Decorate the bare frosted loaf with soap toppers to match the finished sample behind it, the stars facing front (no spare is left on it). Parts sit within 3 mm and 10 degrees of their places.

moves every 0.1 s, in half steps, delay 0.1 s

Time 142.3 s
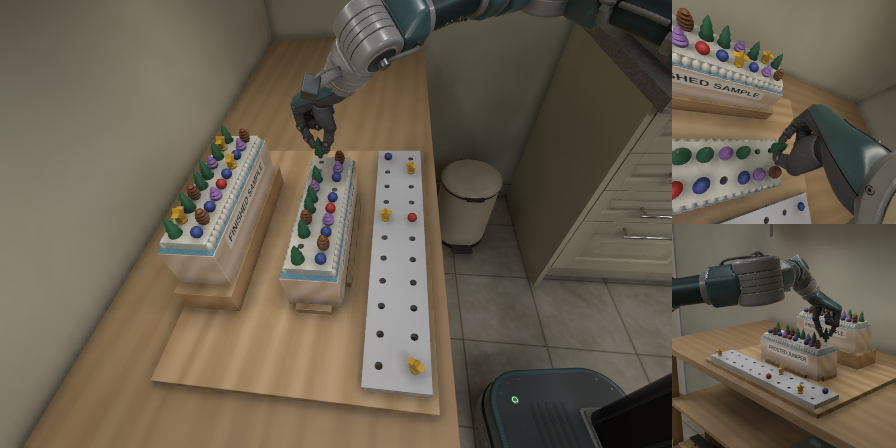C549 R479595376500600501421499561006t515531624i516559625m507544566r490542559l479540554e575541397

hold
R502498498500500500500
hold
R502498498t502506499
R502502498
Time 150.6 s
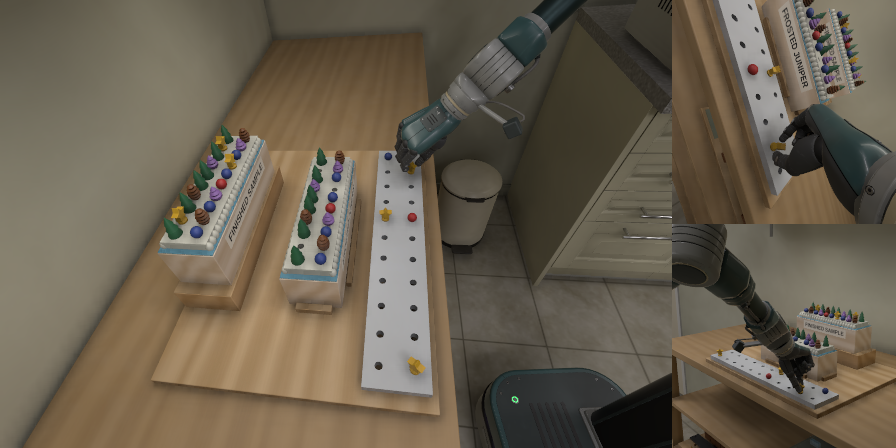C549 R526619387484594530411500455005t515532624i516561625m506543574r490540567l479539559e617524404

Ri500496500
Rt499503500i500496500
Rt500504500
Rt500503499i500497499m500500499r500500499
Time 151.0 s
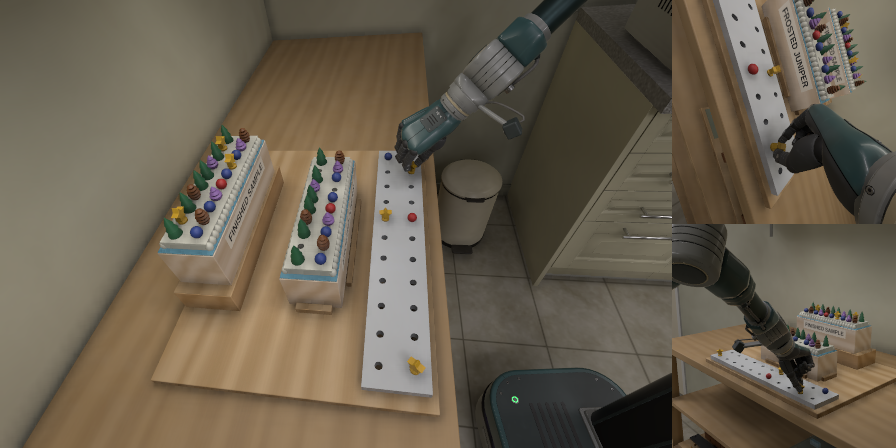C549 R526619387484594530411500455001t515535624i516558626m506543574r490540567l479539559e617524404

Rt501507497i501493497m500500497r500500497l500500498
Rt501510496i502489496
R502496498m500500497r500500497l501500497
R502490498m500500497r500500497
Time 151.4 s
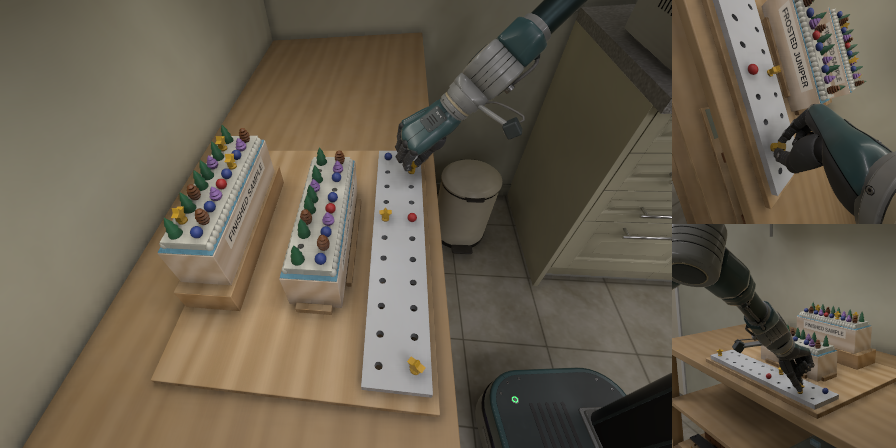C549 R526619387484594530411500455000t515536624i516557625m506543572r490540564l479539558e617524404

R503490496m500500497r500500497l501501497e495482493
Rm500500497r500500497
Rm500500497r500500497l500500498
R500498498m500500497l500500498
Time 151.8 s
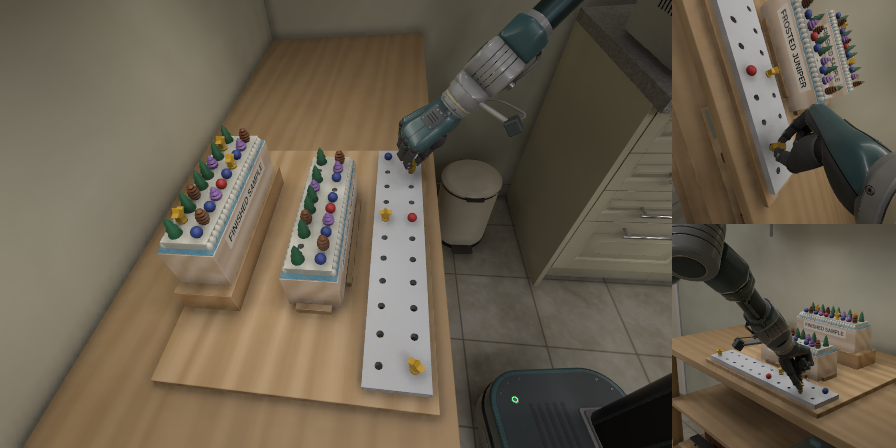C549 R526618387484594530411500455000t515536624i516557625m506544568r490540560l479540554e617522403

Rm500500497r500501497l500500498
hold
R502492498m500500497l500501499
R502484498e495474489
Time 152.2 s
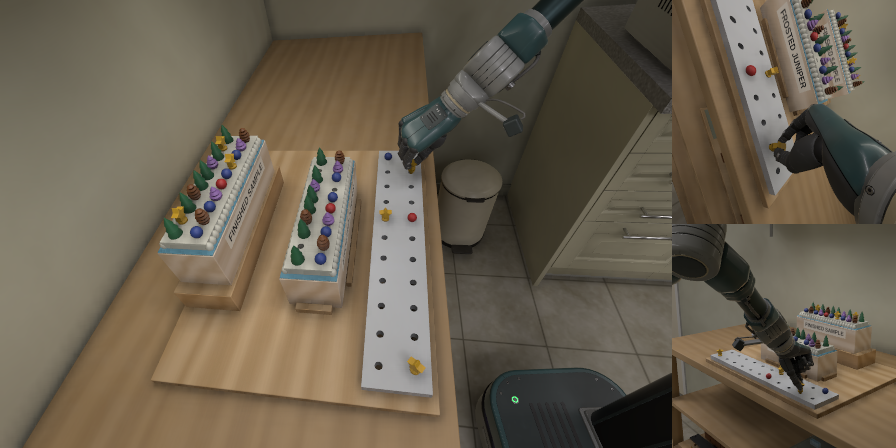C549 R526618387484594530411500455000t515536624i516557625m507544565r490541557l479540552e617521403

R497468495500508500500m500501498r499501499l500501499e490464482
R485454490500518500500e490468484
R466440483500526500500e482476487
R446432478500528500500r500502499l500501499e465480487
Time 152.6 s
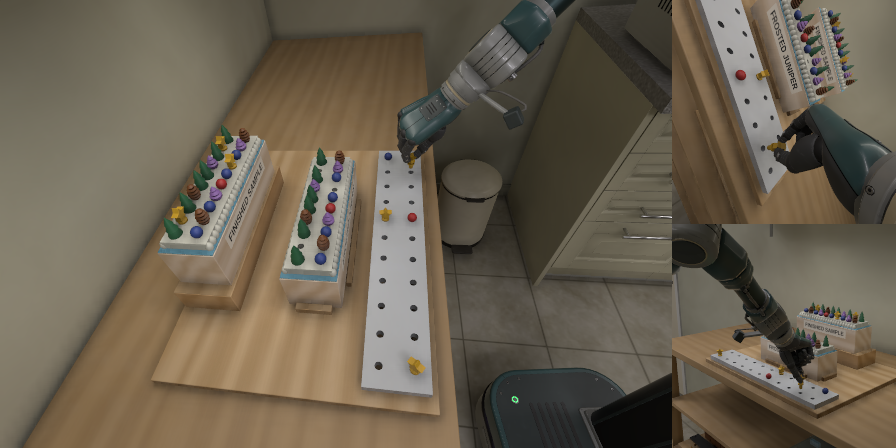C549 R524610386487594531407500462000t515536624i516557625m507545563r490542557l478541551e614515400

R433430474500530500500e450480485
R427432472500528500500e439476477
R424436469500528502500e431478474
R422438469502528502500e424472465
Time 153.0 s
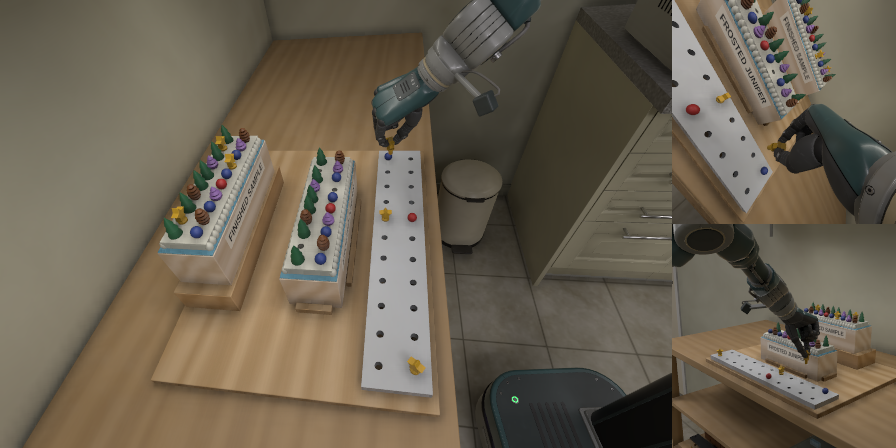C549 R509596381495594533402500483000t515536624i516557625m507545563r490543556l478542550e602509395

R420444469502528502500
R416450466500528502500
R412470463500528502500e408498453
R410494465500528502500e403534468
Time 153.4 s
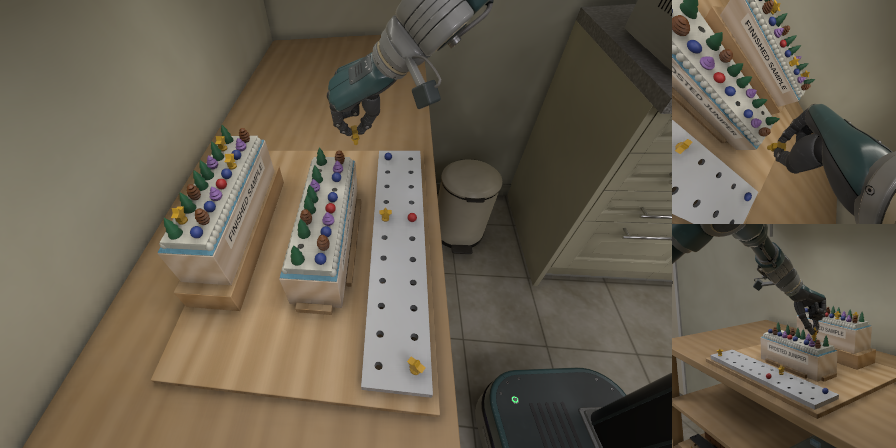C549 R491586374501594534400500504000t515536624i516557625m507545563r490543556l478542550e583504384

R431522474500528500500e414552482
R460540484500528500500e433548487
R485540492500522502500e457532490
R499530496500512502500
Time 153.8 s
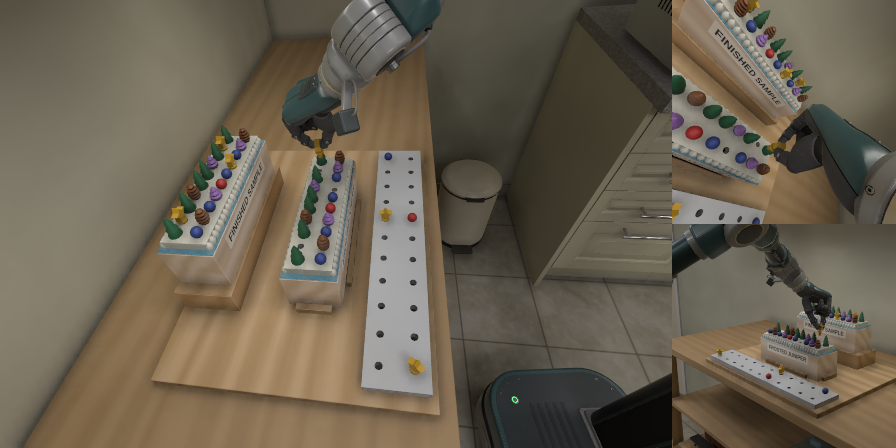C549 R479592369509594533403501524000t515536624i516557625m507545563r490543556l478542550e568512380

R502514498502506502500
hold
R502500498
hold
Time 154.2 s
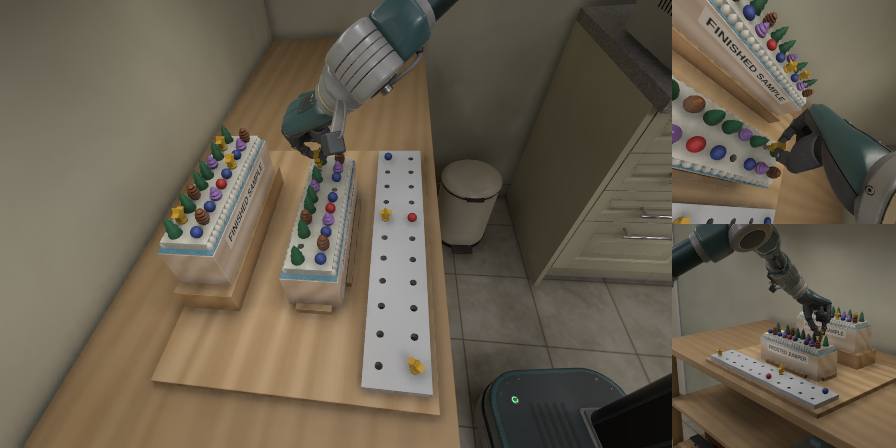C549 R479595369509594533404500528000t515536624i516557625m507545563r490543556l478542550e567513379

hold
R502500498497500504500
R502504498495500507500
R504508499495500507500
R505514497
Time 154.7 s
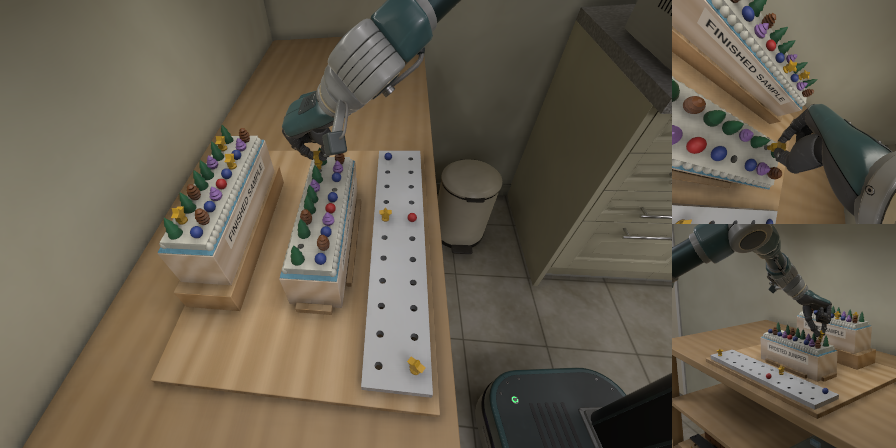C549 R478595369506595531404497528000t515536624i516557625m507545563r490543556l478542550e568514381

R503516496
R500518498
R502512498
hold
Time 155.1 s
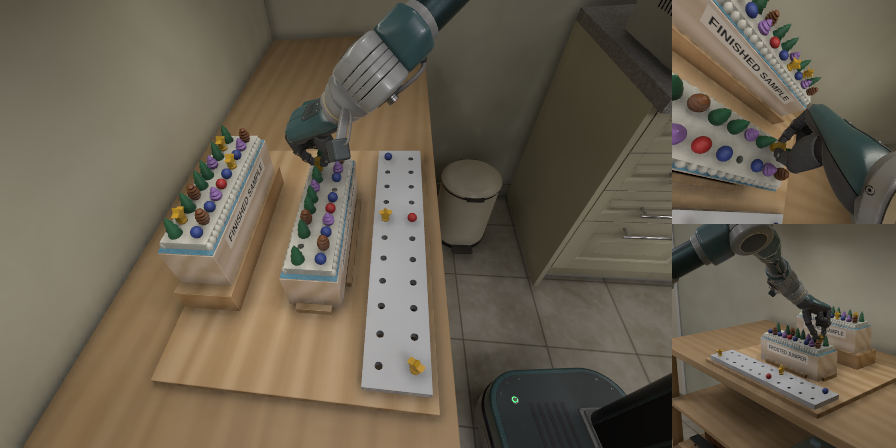C549 R478599369506595530404497528000t515536624i516557625m507545563r490543556l478542550e567515381

Rt502509498
hold
hold
hold
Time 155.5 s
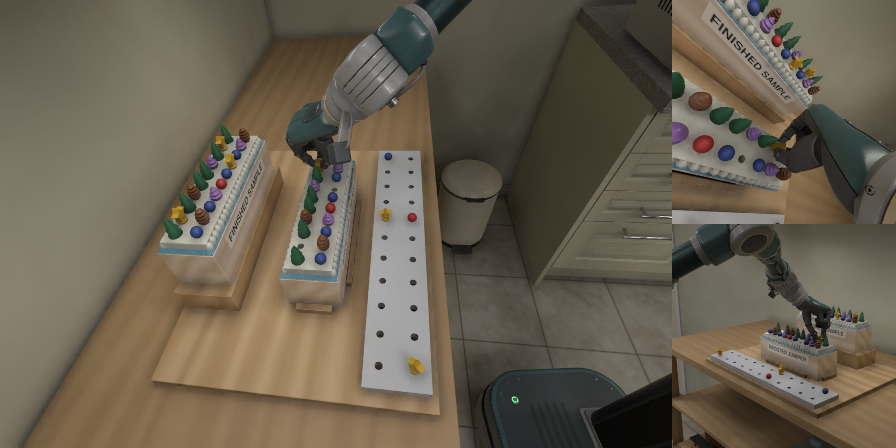C549 R479599369506595530404497528000t516536624i516557625m507545563r490543556l478542550e567515381

Rt501506498i501493498
R500502498t500502499i500498499
Rt500499500i500501500
R502500498t500499500i500501500
R502496498t500498500i500502500
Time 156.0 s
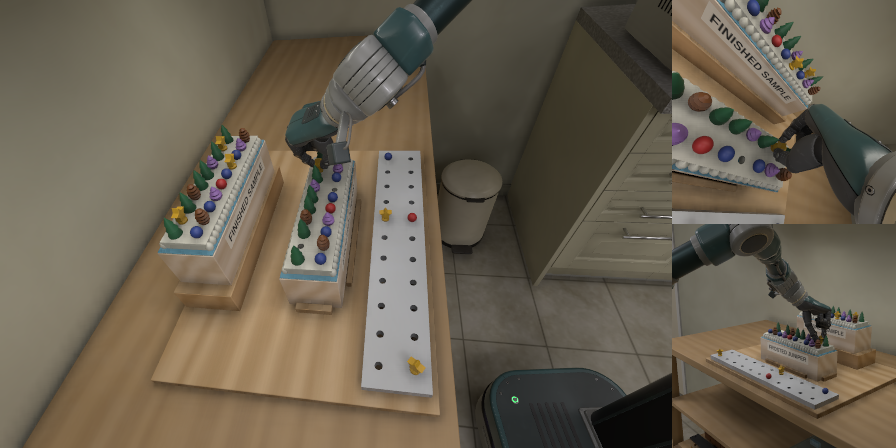C549 R478599369506595530404497528001t516535624i516558625m507545563r490543556l478542550e567515381

R502488498t500497500i500502500
R502474498500498500500t500497500i499503500
R507464495500494500500m500500502r500499502l500499501
R526464486500476500500t500496500i499505500m500499507r500498506l501498505
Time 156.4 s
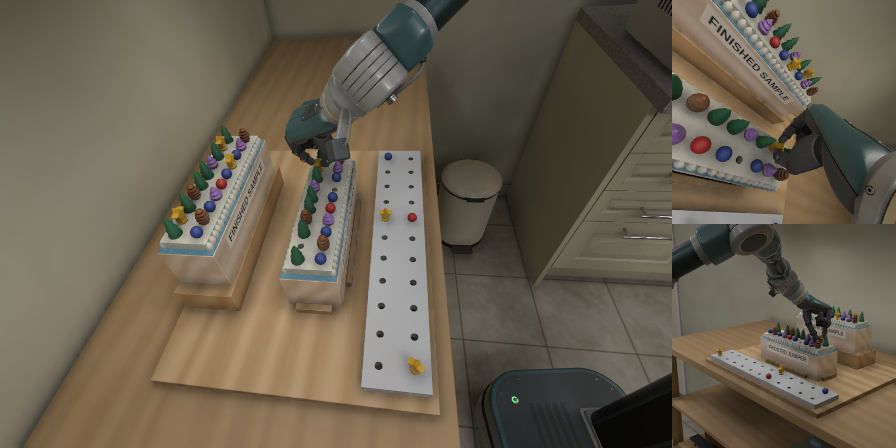C549 R478596369505595530404497527006t515532624i516561625m507545563r490543556l478542550e569513381

R548474476502454500500m500500506r500499504l500498504
R562492472502442500500m500500503r500497504l501498506e572520561
R567508469502440498500m500498504r500498504e570534560
R565520469502440498500m500498504l501500504
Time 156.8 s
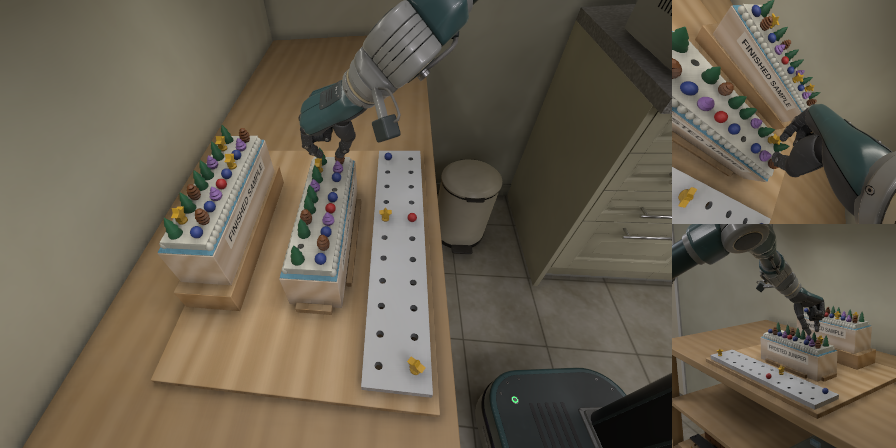C549 R488592365495595531400497494011t515529624i515565625m507544569r490540561l478539556e583516392

R561526468502440498500m499500505l500500502
R561532470502442498500m500500502r500500502
R556534474502444498500m500501501l500500501
R543530480502454500500m500501501r500501501
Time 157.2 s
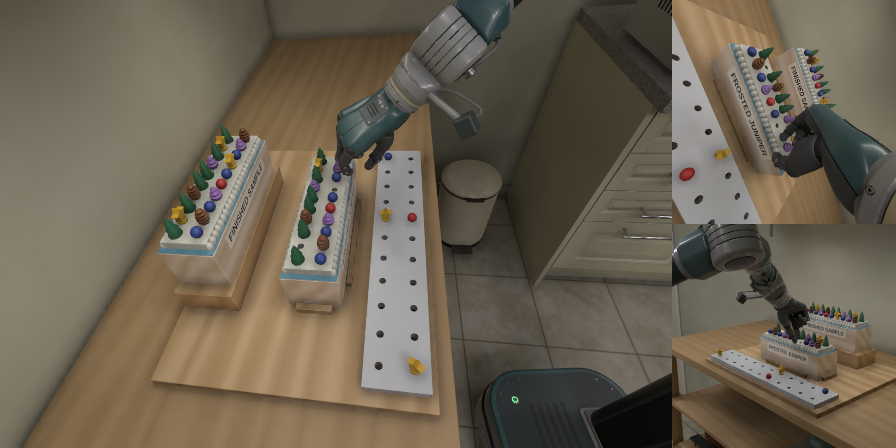C549 R500598359483594528412498453010t515529624i515565625m506543573r490539565l478539559e595524401

R529526484502464500500r500501501e516496504
R523526483500470498500e485420460
R520524487500474498500e456360409
R517522494502476500500e430350369
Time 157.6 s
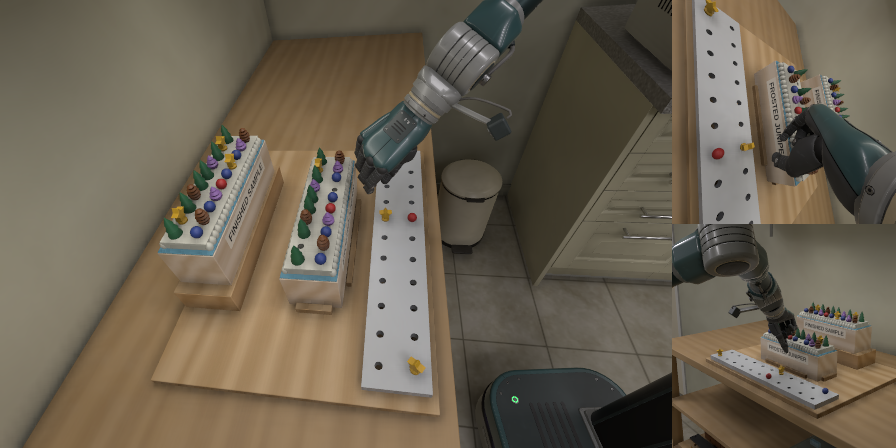C549 R506604356476594523427499431011t515529624i515565625m506544574r490540566l479539560e593510393

R513518496502476500500e422388368
R511518495500474500500e436444410
R513520494500472500500e459488458
R510520497500474500500e475508488
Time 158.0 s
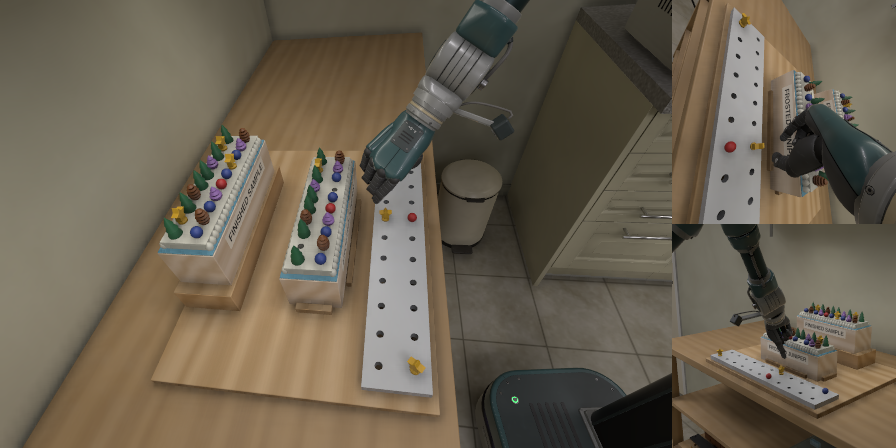C549 R508608355472594520441499419011t515529624i515565625m506544574r490540566l479539560e581496374

R508518497500478500500e480514499
R505516497502482500500e483512504
Re490510503
R501502496
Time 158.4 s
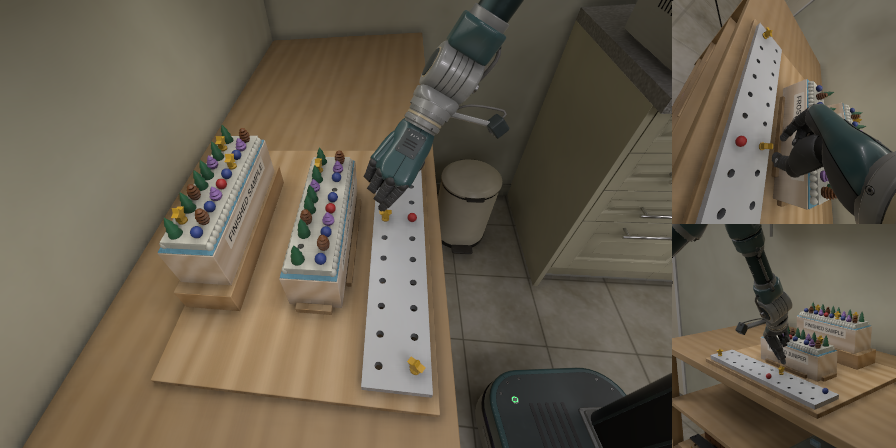C549 R509612355469594516454500411011t515529624i515565625m506544574r490540566l479539560e578498375

hold
hold
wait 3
R500498498
hold
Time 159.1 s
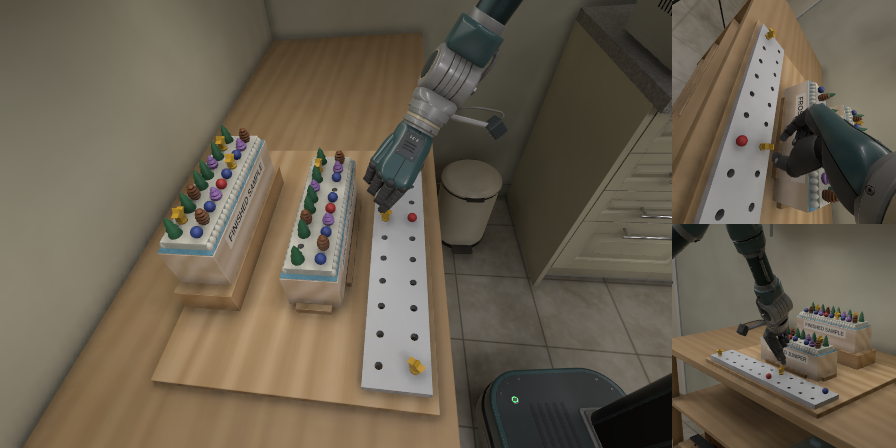C549 R509612355469594516454500411011t515529624i515565625m506544574r490540566l479539560e578498375

hold
R503500496
R503510496e496514514
R503522496e496526528
R500528498e497534534
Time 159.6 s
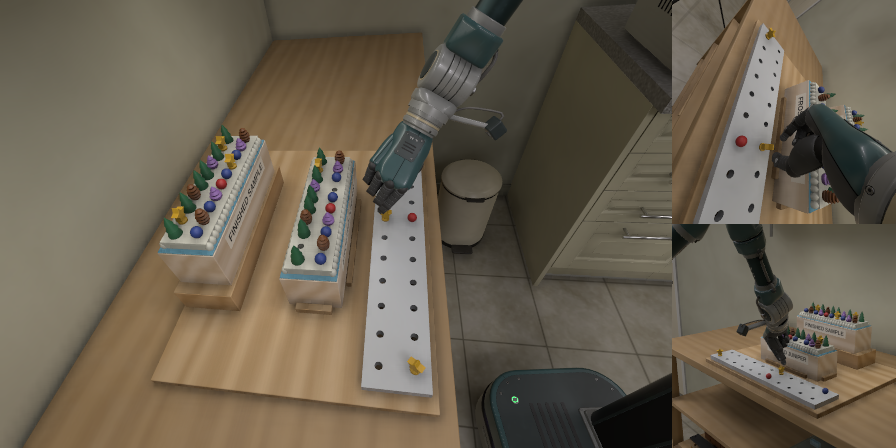C549 R509614354469594516454500411011t515529624i515565625m506544574r490540566l479539560e578500377

R500524498e500534530
R502516498500500500500e501526522
R502508498t500502500i500498500e502516516
R501504496t500504500i501496500e500512512
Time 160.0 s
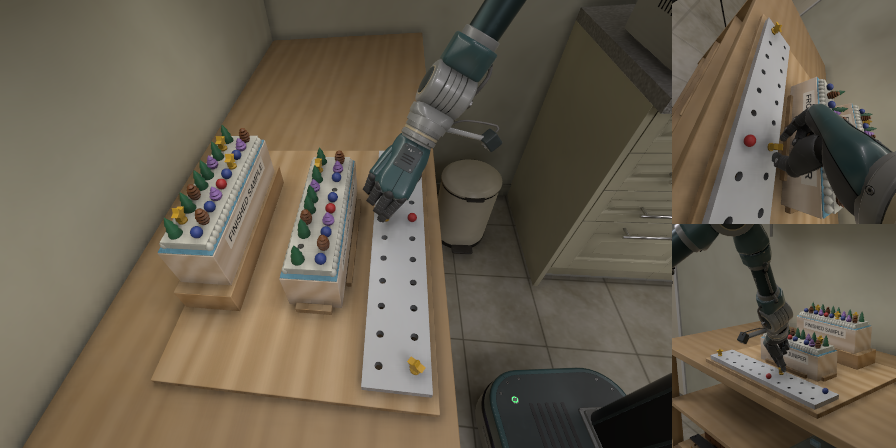C549 R509618354469594516454500411011t515529624i515565625m506544574r490540566l479539560e579506383

Ri501496500e501510508
R502500498t499503500i500495500
Rt500503500i500496500
Rt500503500i500495500
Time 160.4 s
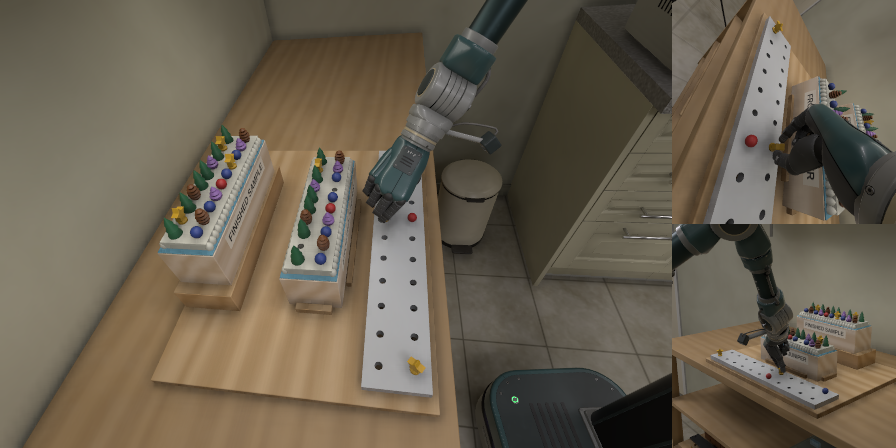C549 R509619354469594516454500411004t515533624i516560625m506544574r490540566l479539560e579507384

R502500498t500503500i501495500
Rt500504500i501495500
Rt500502499i500497499
Rt501507498i501493497m500500498r500500498l500500498
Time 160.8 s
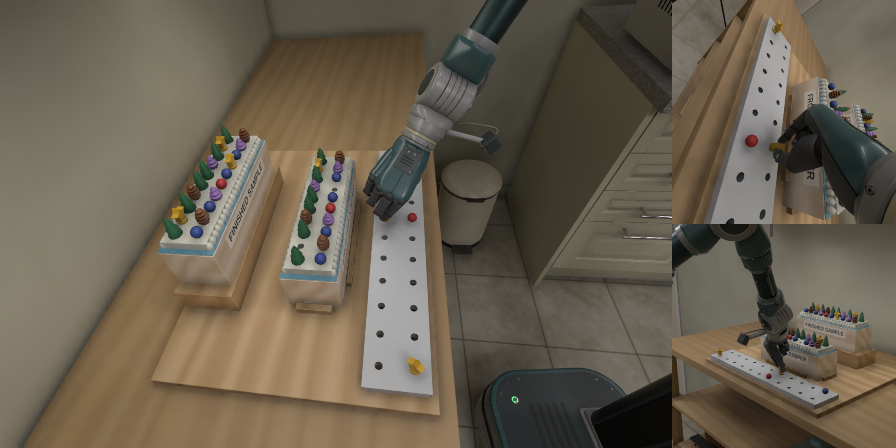C549 R509619354469594516454500411001t515535625i516557626m506544574r490540566l479539560e579507384

Rt501511496i501489495m500500497r500500497l501500497
R502494498i502490496m500500497
R502490498t501511497i502490497m500500497r500500497l501501497e503494496
R503490496m500500497r500500497e502496498
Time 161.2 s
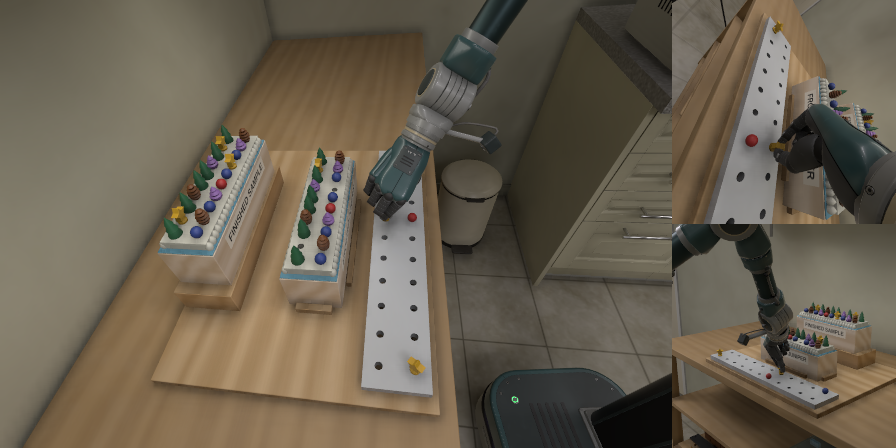C549 R509618354469594516454500411000t515536624i516556625m506544571r490540563l479539557e579506383

Rm500500497l500500498
Rm500500497r500500497l500500498
hold
Ri501489496m500500497r500501497l500501498
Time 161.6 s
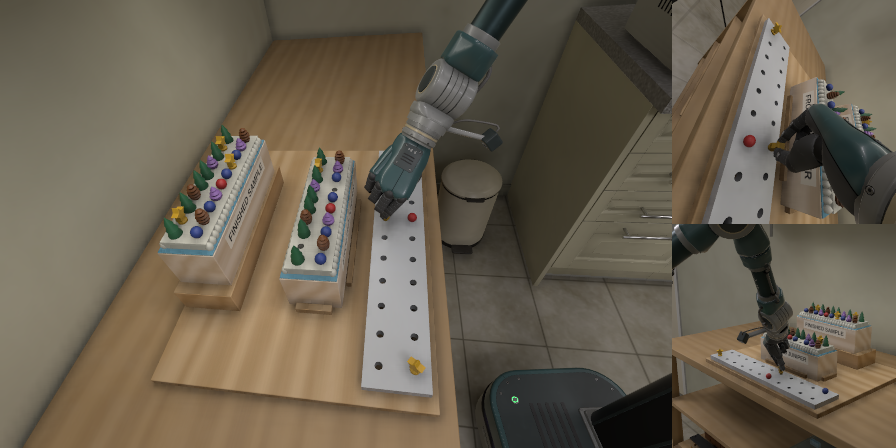C549 R509618354469594516454500411000t515536624i517557626m506544567r490540559l479540554e580506383

R502492498
R502484498500502500500m500500497l500501498e506492497
R501470496500518500500r499501498e525492510
R499458496500536500500e540494518
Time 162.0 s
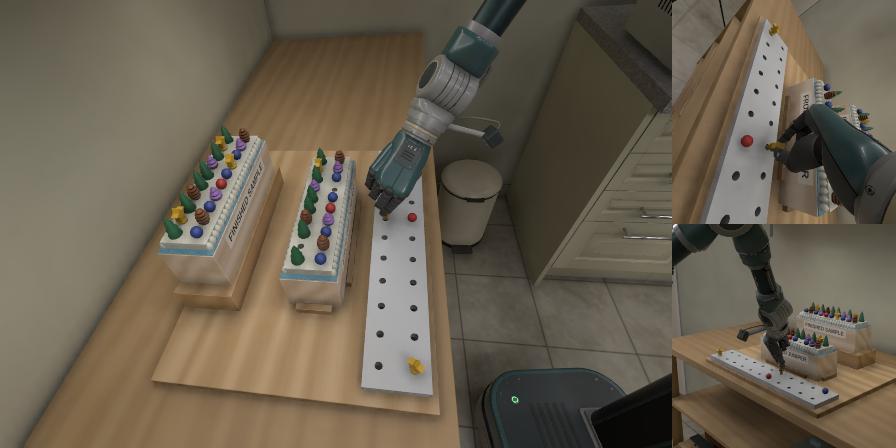C549 R509615354470594517450500414000t515536624i516556626m506544564r490541557l478541552e582504384

R492442497500552500500m500501498r500501499l500501499
R482434496500560500500
R473434494500564500500
R462440497500564500500e497506506
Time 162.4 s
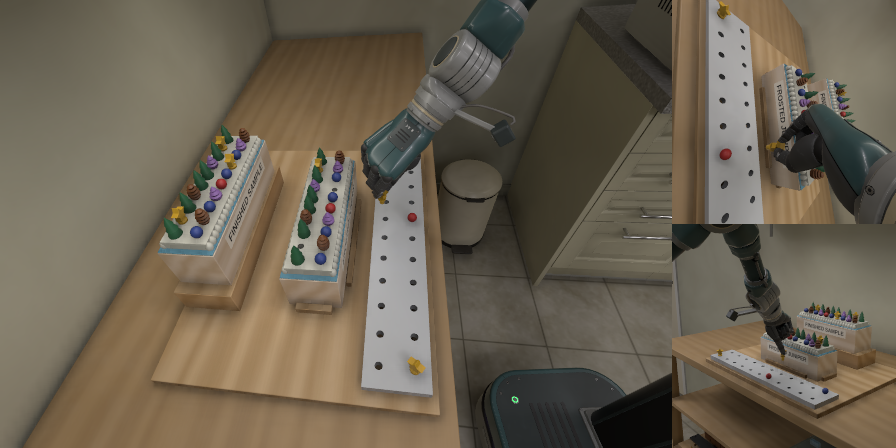C549 R505602354480594527419500441000t515536624i516556626m506545562r490542556l478542551e589502386

R454446500500566500500e477518505
R445452500500566500500e458524498
R439464502502566500500e439528487
R435476501502564502500e424530477
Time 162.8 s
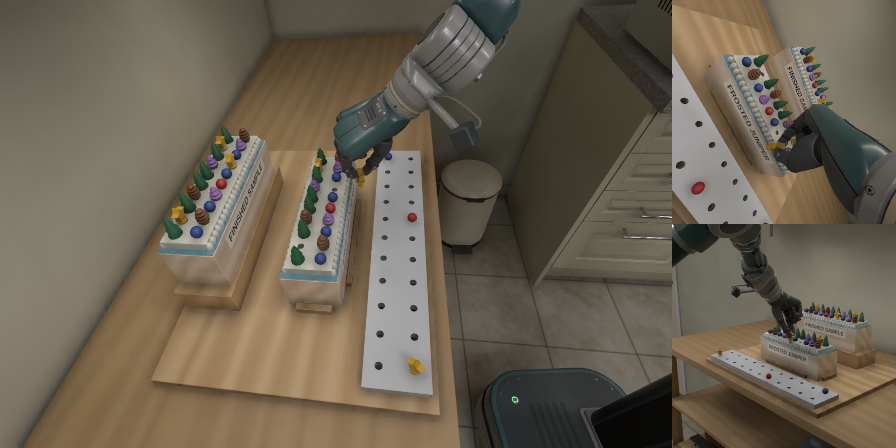C549 R494592355495594533401500486000t515536624i516556626m506545562r490542556l478542551e581506385

R445496500502564502500e421534471
R462510501500560500500e430532470
R484516500500540500500e452530481
R496512499502518502500e478522497
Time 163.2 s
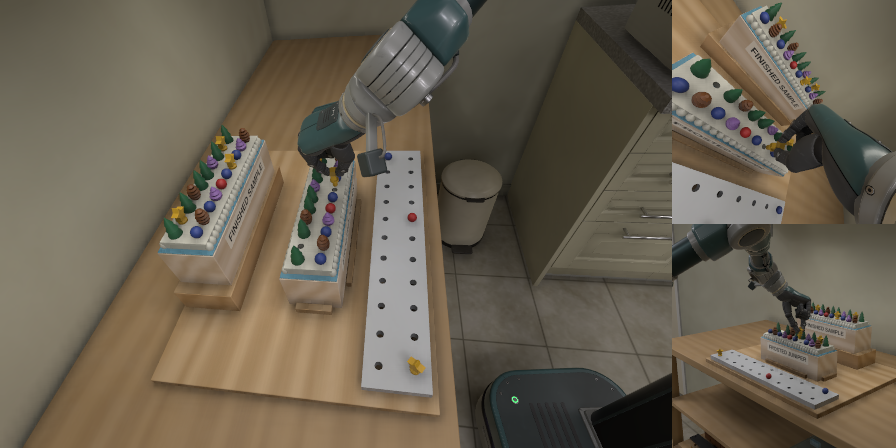C549 R485593355509594533403501526000t515536624i516556626m506545562r490542556l478542551e567513379

hold
hold
hold
hold
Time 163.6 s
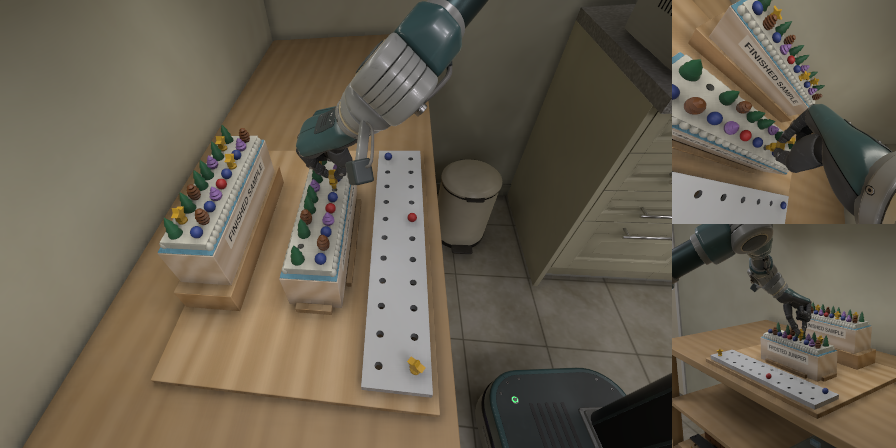C549 R485594355509594533404499528000t515536624i516556626m506545562r490542556l478542551e566514379

R502500498500494500500
R504504501500490500500
R504508501
R502514500
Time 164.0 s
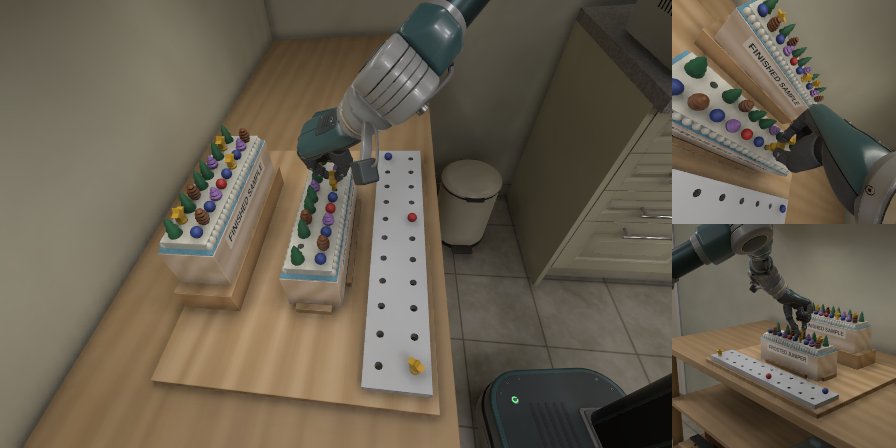C549 R486595356508594533403500523000t515536624i516556626m506545562r490542556l478542551e567515380

R502518498
R503516496
R503508496
hold
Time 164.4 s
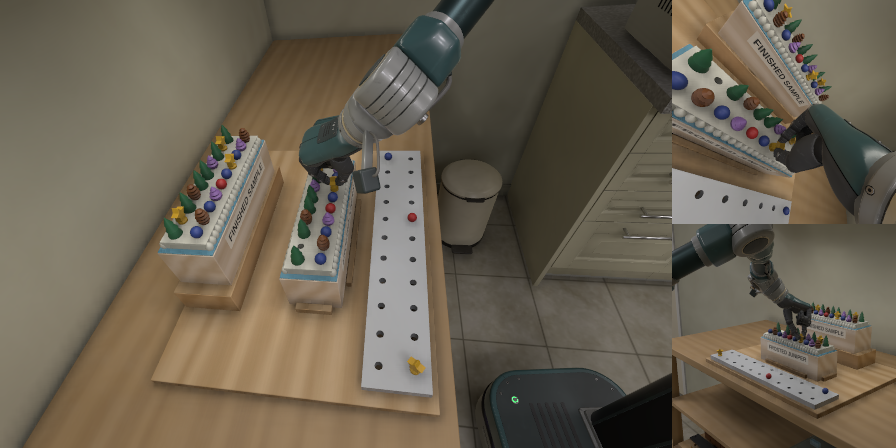C549 R486599355508594533403500523000t515536624i516556626m506545562r490542556l478542551e566516380

hold
R502500498t501507498i502491497r499501500
Rt500502499i500497499r500501500
Rt500499500i500501500r500499500
Rt500499500r500499500
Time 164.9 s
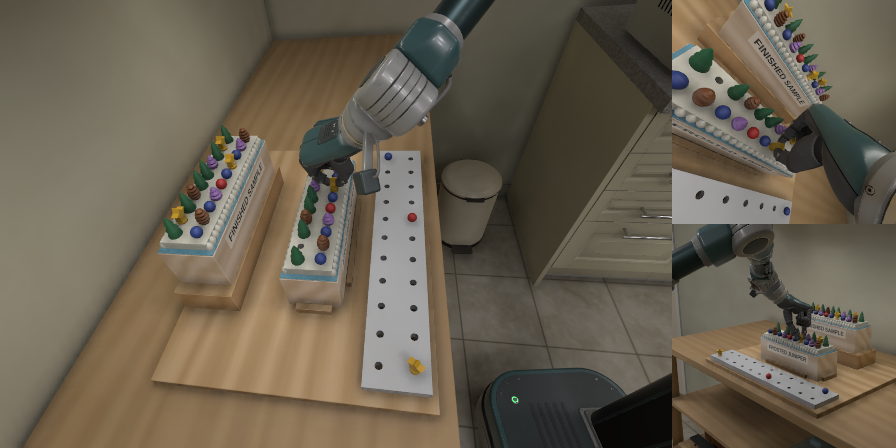C549 R486599355508594533403500523001t515535624i516557626m506545562r490543556l478542551e566516380

R502492498t500499500i500502500
R503484496500498500500t500498500i499503500
R506472489498494500500t500495500i499506500m500500502r500500501l500499501
R512468475494490499500t500496500i499505500r500498503
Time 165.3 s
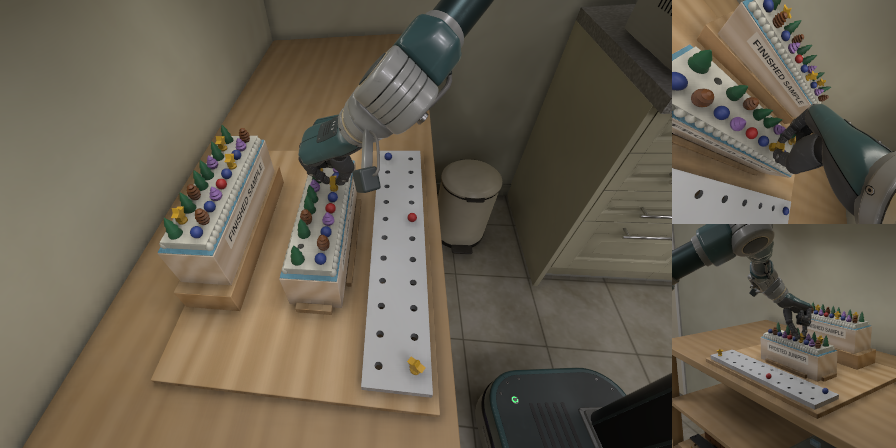C549 R485597355507594533403500522004t515533624i516560626m507545562r490542556l478542551e567514380

R521480448492484499500t500498500i500503500m500499507r500499506l501498505e511498510
R531500420490478499500m500497506r500499504l501499503e500502502
R538516404488476498500m500499507r500500503l501499506e493504495
R536520402488476498500m500500505r500500502l500499504e487504490
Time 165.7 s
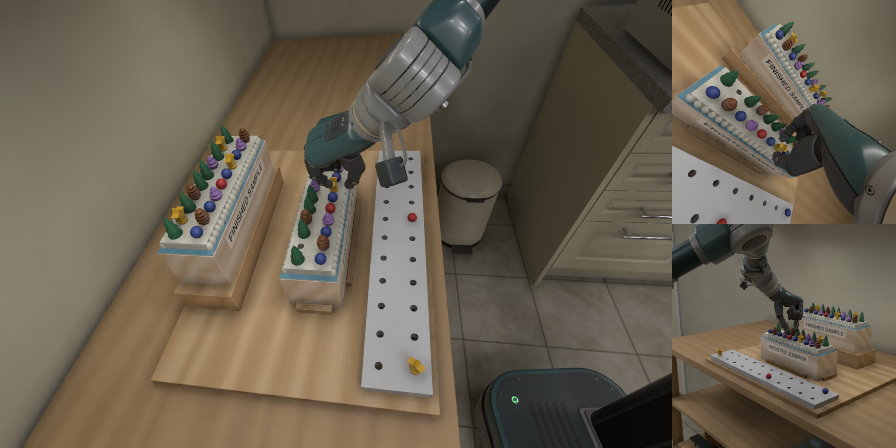C549 R490594343504596528400502510008t515530624i515564626m507543569r490540561l479540555e568514381

R538520404488476498500r500500502l500499504
R538520404488474498500m500500502r500500502
R538522404486474498500r500500502
R536524404486476498500r500500502e472512482
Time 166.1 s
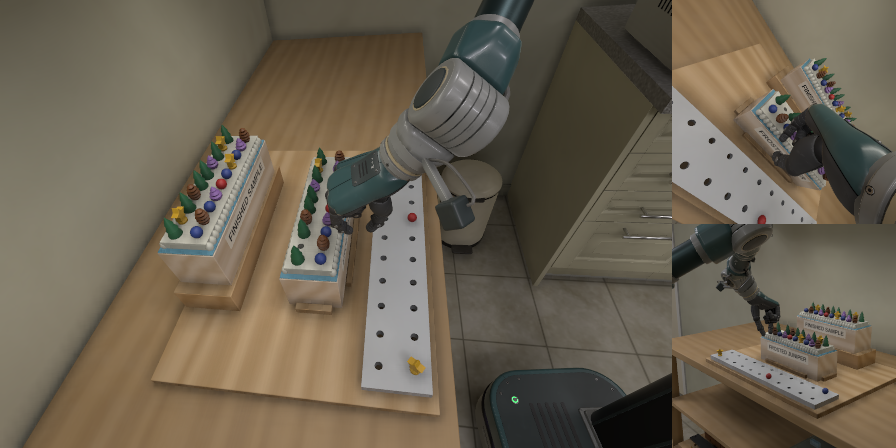C549 R498599322501598520400503491008t515530624i515564626m507543573r490540564l478539559e564514377

R535526406488476498500r500500502e469516477
R535528406488476498500e467516473
R535528406488476498500e466518471
R535526408486476498500e464522471
